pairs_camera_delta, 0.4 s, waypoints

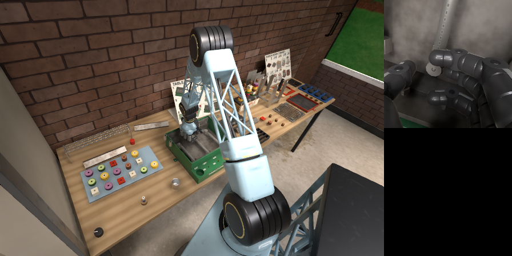R -8 64 1252, 4 63 77, -65 60 -46, 42, tips 0 -63 176, 30 -15 153, 0 2 172, -30 -19 145. Base. Camera 947, 9 -73 -68

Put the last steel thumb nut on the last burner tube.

position x=-1 y=-9 z=-8 rotation rx=+0.1 ry=-0.2 rz=-0.2 grip=-4 thumb thumb_x=+0 thumb_y=+4 thumb_z=+0 index index_x=+0 index_y=+0 index_z=+0 middle middle_x=+0 middle_y=+0 middle_z=+0 ring ring_x=+0 ring_y=+0 ring_z=+1 | base forward=+0 left=+0 turn_left=+0.0
